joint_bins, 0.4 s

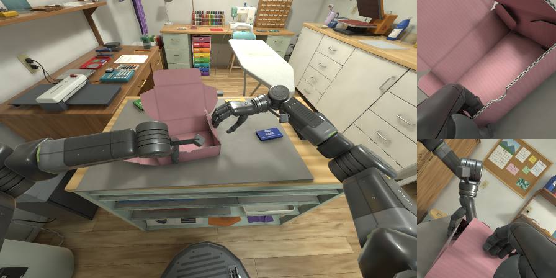R joints 72 45 -55 77 137 -74 -74, 532 -139 102, -4 59 -81, -5 81 59, 57, tips 15 10 124, 21 81 125, 4 82 125, -13 84 122, -27 86 109. L joints 91 30 -85 119 54 -91 84, 455 48 26, -13 0 -99, -99 5 13, 0, tips 17 -45 121, 19 -57 123, 4 -57 123, -12 -55 122, -27 -56 109. Torso joints 186. Base. Head -9 39. Camera 156 -15 467, 66 -12 -74, -16 -99 2

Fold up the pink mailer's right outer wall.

131 121 118 137 113 143 137 147 128 129 128 128 127 129 128 128 128 128 126 128 128 127 128 128 128 128 128 128 128 128 0 128 128 128 128 128 128 128 126 129 128 130 126 128 128 128 128 128 128 128 128 128
